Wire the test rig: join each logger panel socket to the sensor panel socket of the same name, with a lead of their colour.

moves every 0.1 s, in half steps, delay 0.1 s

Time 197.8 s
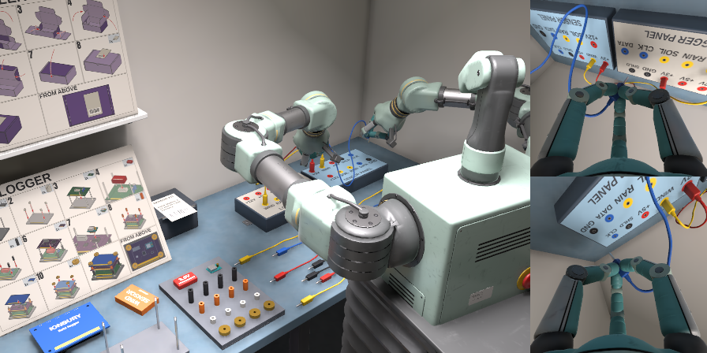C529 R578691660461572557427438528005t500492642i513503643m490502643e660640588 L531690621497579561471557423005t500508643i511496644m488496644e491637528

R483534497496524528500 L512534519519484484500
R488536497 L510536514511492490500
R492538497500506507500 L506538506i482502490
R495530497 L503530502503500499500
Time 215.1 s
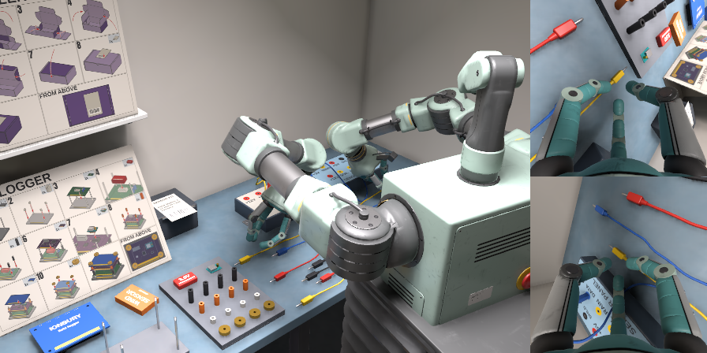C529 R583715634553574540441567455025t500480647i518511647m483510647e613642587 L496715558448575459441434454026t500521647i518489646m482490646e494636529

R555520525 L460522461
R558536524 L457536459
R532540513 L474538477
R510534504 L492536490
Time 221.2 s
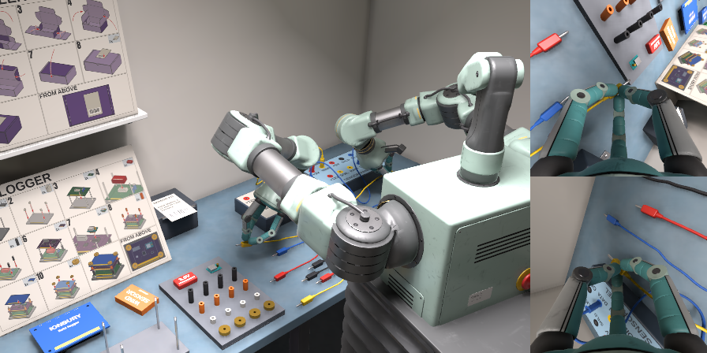C529 R589711638553574540441567455003t500495644i512504646m490503647e618639589 L492711553448575459441434454005t500508645i510495645m489495645e489631526

Li486506492m514507492
Lt500496498i489504494m511504494
Lt500503501i497499499m503499499
Lt500504502i498498500m502498500
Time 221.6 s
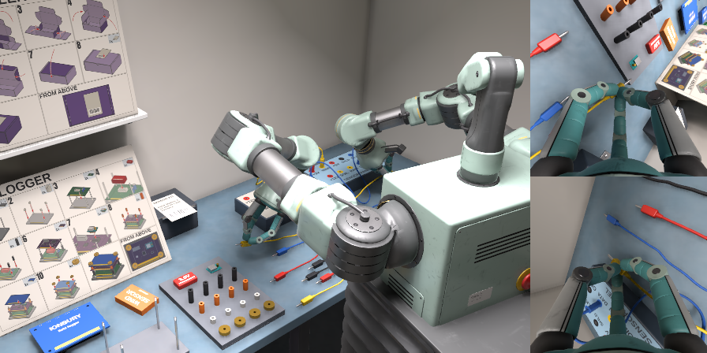C529 R589711638553574540441567455003t500495644i512504646m490503647e618639589 L492711553448575459441434454001t500505643i510497645m490497645e489631526

hold
Lt500501501
Lt500496498i492504496m508504496
L499506497t500491495i486507491m514507491
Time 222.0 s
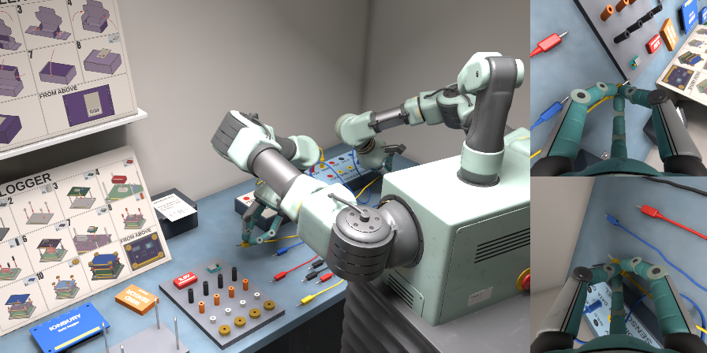C529 R589711638553574540441567455003t500495644i512504646m490503647e618639589 L492711553448575459441434454005t500509645i510495645m490495645e489631526

L497534493e494542501
L494562491
L494566491501500498500t500501500i494501497m506500497
L496550495t500504502i498498500m502498500
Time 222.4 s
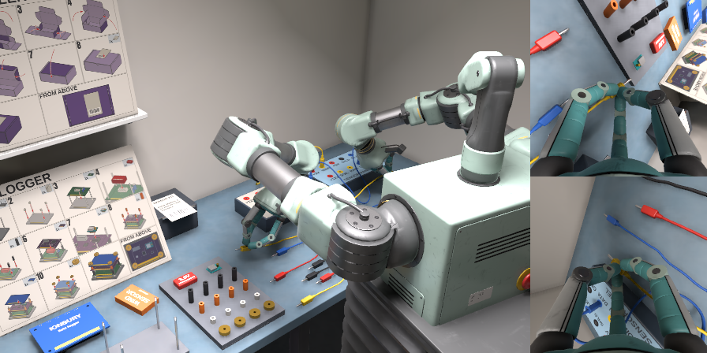C529 R590711638553574540441567455003t500495644i512504646m490503647e618639589 L491716553448575459441434454001t500505643i510497645m490497645e488636526

L499528497t500507502i501497500m499496500
L502514497t500512503i506494501m494494501
L502504497t500514502i509491502m491492502
Li510491502m491491502
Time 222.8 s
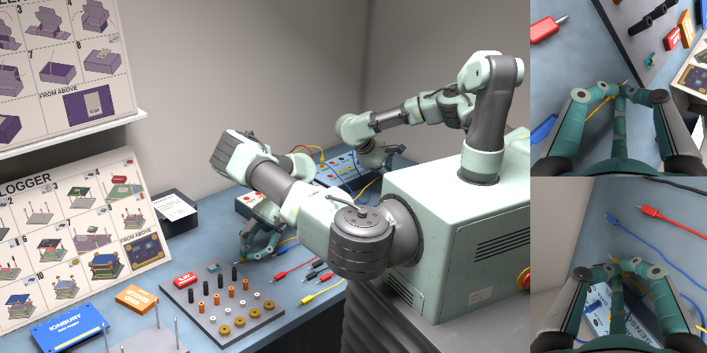C529 R589711638553574540441567455003t500495644i512504646m490503647e618639589 L491723553448575459441434453007t500512645i511497644m489496644e488642526

L501494498i507494501m494495501
hold
L501492498m497497501
L501492498i502498501m498498501
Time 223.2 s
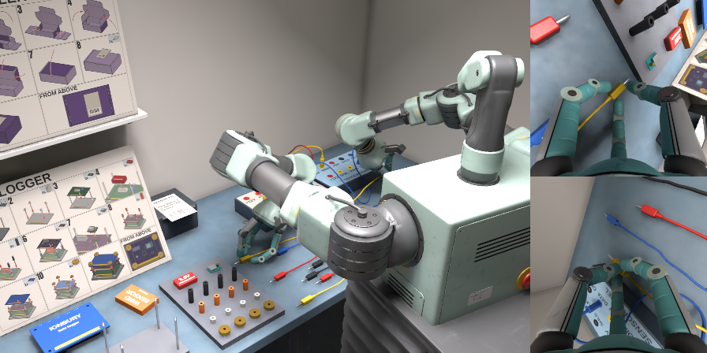C529 R589711638553574540441567455003t500495644i512504646m490503647e618639589 L491723553448575460441434453028t500522647i519489646m481489646e488642526

L499482497i502498501
L504472500t500498500i498501500m502501500
L524458515t500496499i495503498m505503498
L541452528t500498500i497502500m503502500
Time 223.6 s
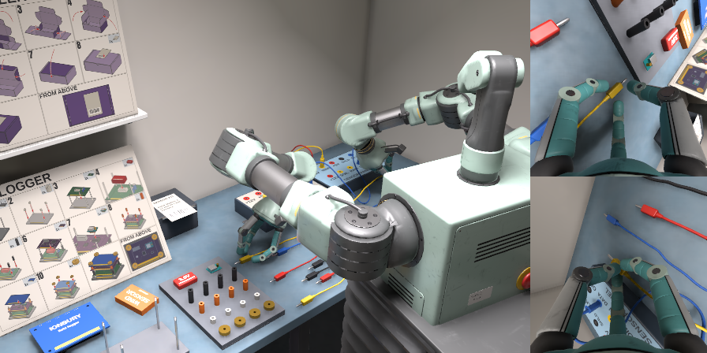C529 R589711638553574540441567455003t500495644i512504646m490503647e618639589 L491721553448575460441434453031t500522647i521487647m479488647e488640526

L540462527t500496499i494504498m506504498
L521478515t500501501i501500501m499500501
L505492503i501500501m499500501
Li502499501m498499501
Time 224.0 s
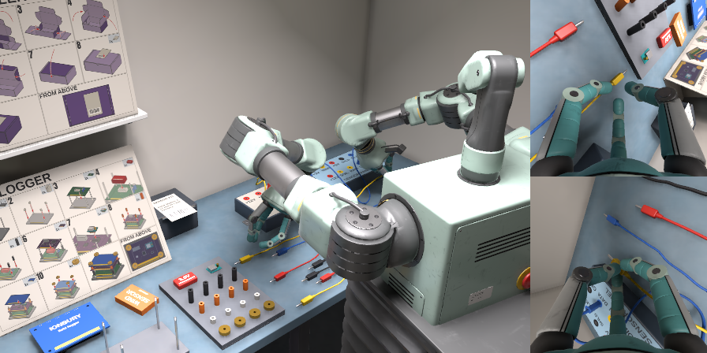C529 R590711638553575540441567455003t500495644i512504646m490503647e618639589 L497715557448575460441434453022t500519646i516490646m484491646e493635529

Lt500501500
hold
hold
L481510481499502502500
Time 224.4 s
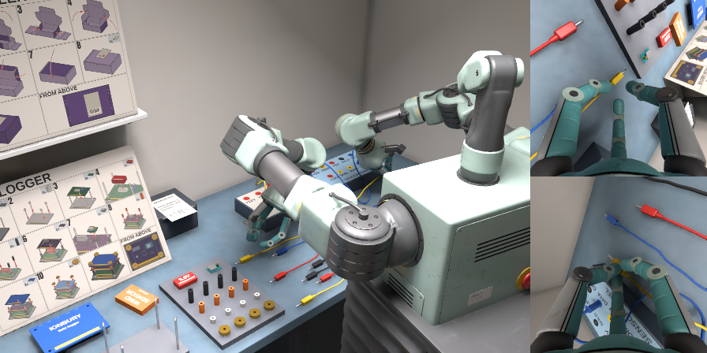C529 R589711638553574540441567455003t500495644i512504646m490503647e618639589 L496715557448575460441434453025t500521647i518490647m482490647e493635529

L463524468
L460540466
L474542477
R499496497 L490536489
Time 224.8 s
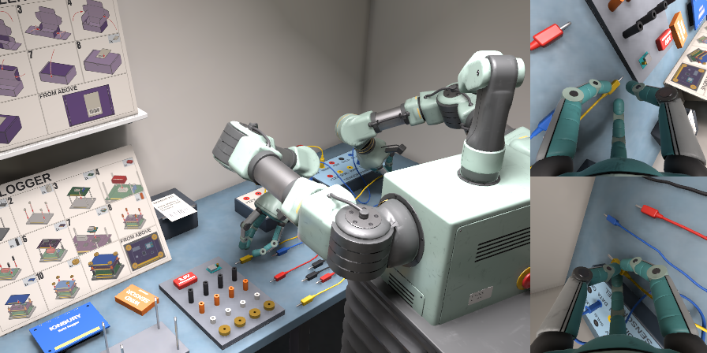C529 R589711638553574540441567455003t500495644i512504646m490503647e618639589 L491719553447575460441434454025t500521647i518490647m482490647e489637527

L499526497
L504518500
L506514501t500496500i496502500m503502500
Lt500495500m504500501
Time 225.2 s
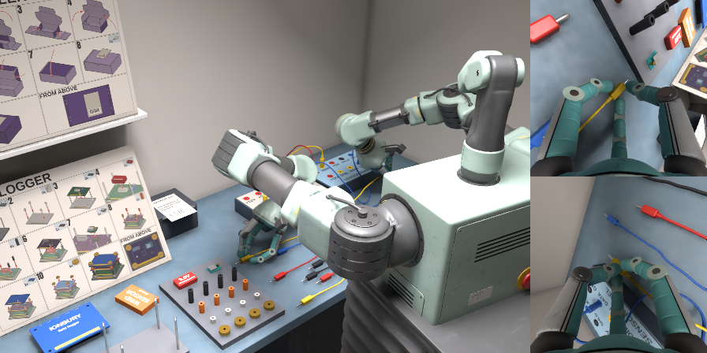C529 R590711638553574540441567455003t500495644i512504646m490503647e618639589 L491724553447575460441434454023t500521647i518493646m482493646e489642526

Lt500495500i496498501
Lt500495500i496498501m504498501
Lt500495500i496498501m504498501
Lt500495500i496498501m504498501
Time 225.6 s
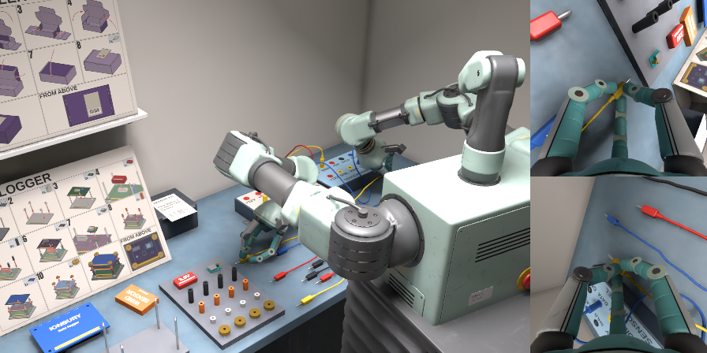C529 R590711638553574540441567455003t500495644i512504646m490503647e618639589 L491725553447575460441434454012t500515647i513497645m487497645e489643527

Lt500498499i498497500m503497500
Lt500493496i492500496m508500496
Lt500489493i486504492m514504492
Lt500488493i484505491m516505491
L500500496t500489494i485505492
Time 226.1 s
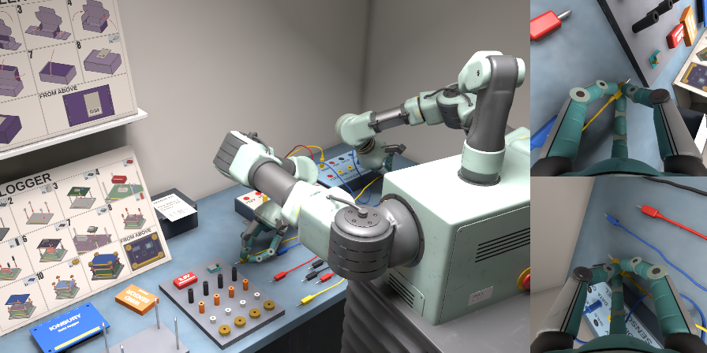C529 R589711638553574540441567455003t500495644i512504646m490503647e618639589 L491725553447575460441434454008t500512646i512497645m488497645e489643527

L502488497
L504468498t500491496
L506434501t500493497i485505492e498458496
L506408501t500496498i484505491m516505491
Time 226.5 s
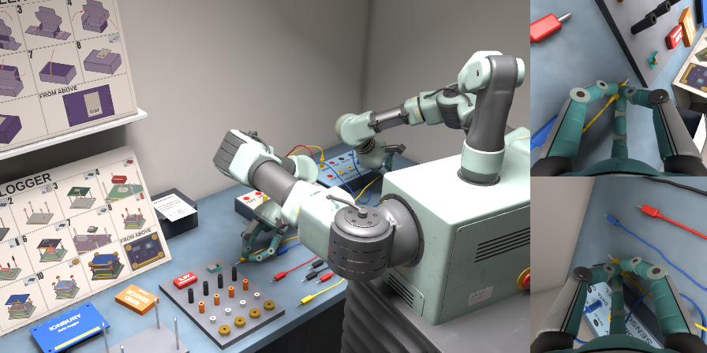C529 R589711638553574540441567455003t500495644i512504646m490503647e618639589 L491723553447575459441434454005t500507643i511497645m489497645e489641527

L506424501
hold
L501488498t500496498
Lm517505491
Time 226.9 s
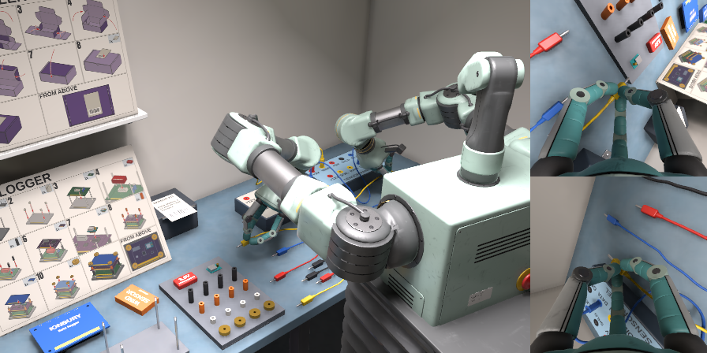C529 R589711638553574540441567455003t500495644i512504646m490503647e618639589 L492711554447575460441434454005t500507644i511497645m489497645e489632526

Li483505491
hold
Lm517505490
Lt500497499i483505490
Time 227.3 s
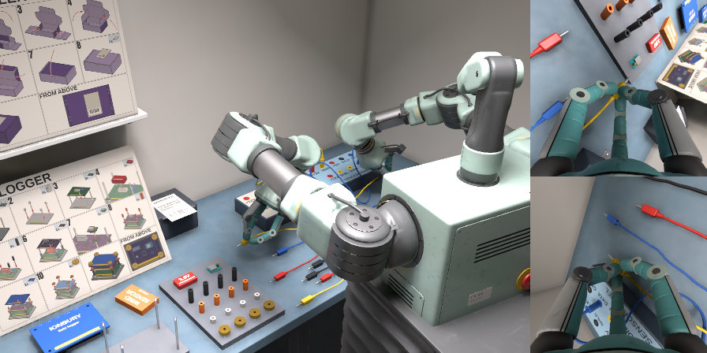C529 R589711638553574540441567455003t500495644i512504646m490503647e618639589 L492711554447575460441434454005t500507644i511497645m489497645e489632526

R499484497497504508500 L507484507507496497500
R494462499492510524500 L516462524521488489500m518504490
R486440503487518539500 L524440545537480483500i482504490
R481428504484524552500 L531428560548474476500
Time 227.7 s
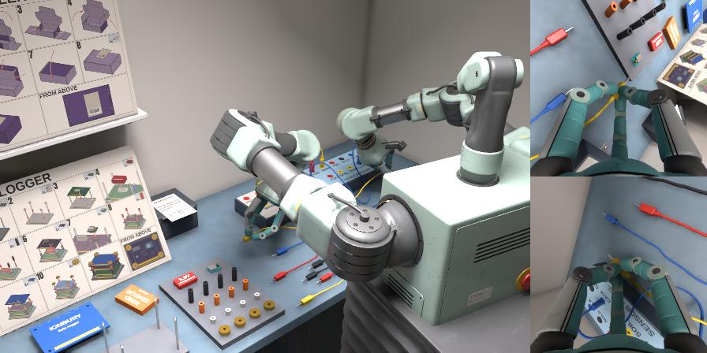C529 R589708638549579537434561455003t500495644i512504646m490503647e620637589 L494708556452579463441439448005t500508644i511497645m489497645e489630525

R471426508483528558500 L536426572553470472500
R465428511481530564500 L538428583558466470500t500498499
R458434514480532566500 L540432591562464468500
R453440518478534569500 L543440597565464467500i482504490m518504490
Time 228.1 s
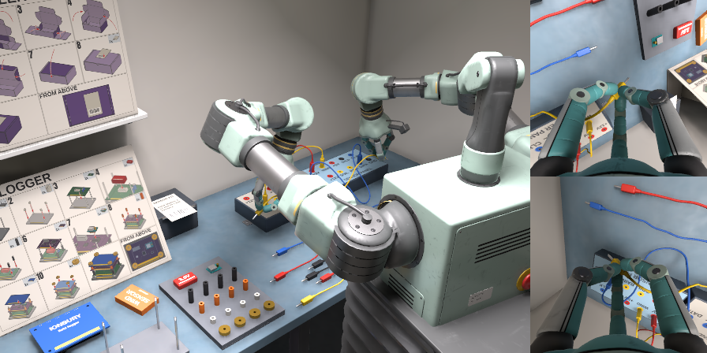C529 R583696639523595521411529464003t500495644i512504646m490503647e628631590 L500696570471594484445470422005t500508644i511497645m489497645e484623520

R451450519477534571500 L544450600566464466500
R450460520479534572500 L543460602566464466500
R450476520480534570500 L540474598565464467500
R450488520481532568500 L539486593565464467500i482503490
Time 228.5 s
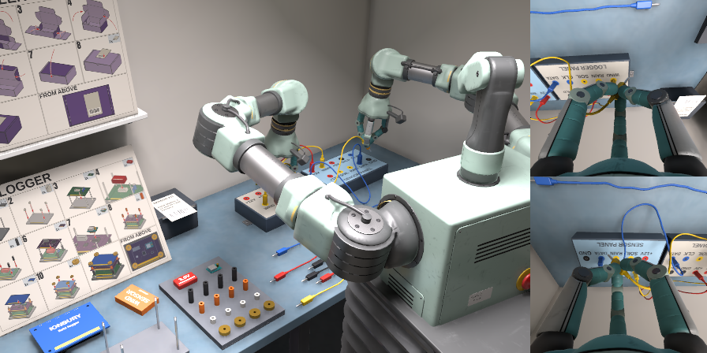C529 R571688643479598506403480485003t500495644i512504646m490503647e635633590 L509687592492597523466519408005t500508644i511497645m489497645e479624517

R453502518480530566500 L535502583561466470500m519503489
R458514514483528562500 L530514573558468470500e484574499
R465526511485526554500 L527528559551474475500t500499500m518503490
R473538509487522544500 L521540546542478479500
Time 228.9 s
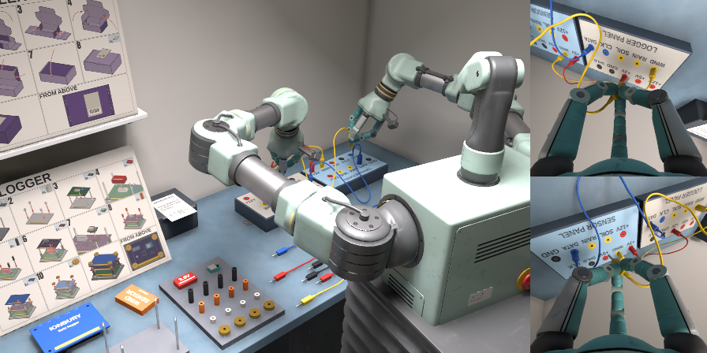C529 R563689646448585502415448504003t500495644i512504646m490503647e639640591 L515688606500586551488550414005t500508644i511496645m489497645e477631516

R481544504491516530500 L516548531530486486500
R487550502497508517500 L512552519517492492500m519503490
R492540497 L506544509
R496526495 L503528502m519503489
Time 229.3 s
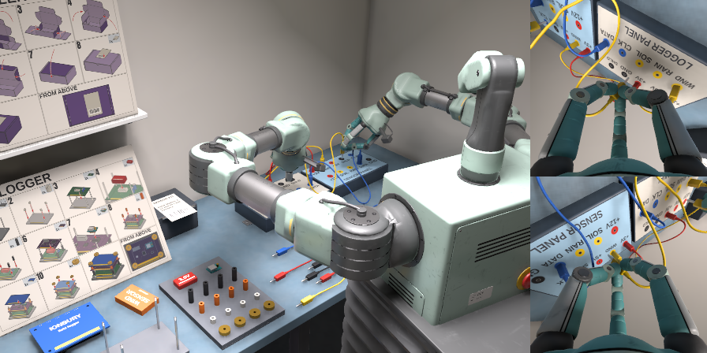C529 R560697648435575504426435514003t500495644i512504646m490503647e643650590 L518696612502577564499564423005t500508644i511496645m489497645e476643516

R499510494 L501512498
R499500494500500500500e485498502 Li481503489
hold
hold
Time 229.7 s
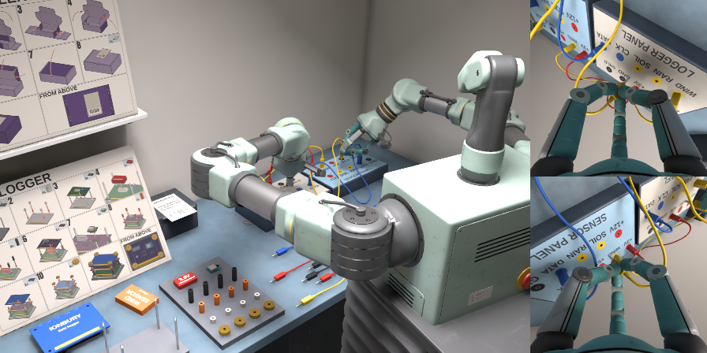C529 R559700648434575504426434514003t500495644i512504646m490503647e643653590 L518699612502576565499565424005t500508644i511496645m489496645e476646516

hold
hold
R500512493 L498514496501500503500
R496524491503500499500 L497530498
R496532491 L498540496501500503500
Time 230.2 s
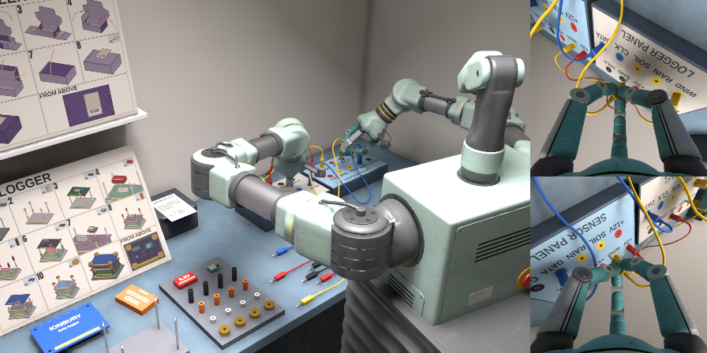C529 R559701648434575504426434514003t500495644i512504646m490503647e643652590 L518700612502576565499565424005t500508644i511496645m489496645e476647516

R499526494 L498532496
R500520496 L499520497i481502489m520503489
R500512496 L499512497
R500510496 L499512497
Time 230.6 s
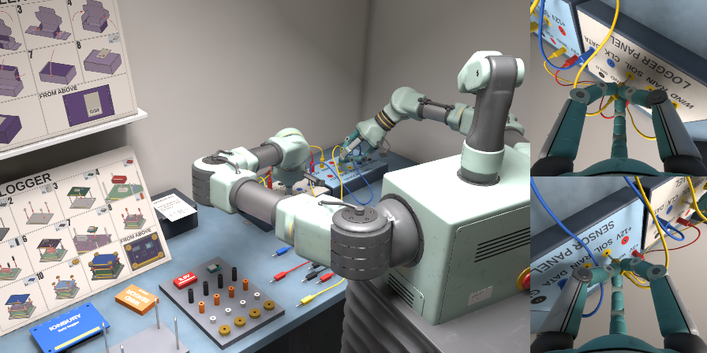C529 R559706647434575504426434513003t500495644i512504646m490503647e643655590 L517706613501576565498565424005t500508644i511496645m489496645e477651516

R500514496 L500516496
R500520496 L500520496
R499522494 L499522497
R500520496 L499518497
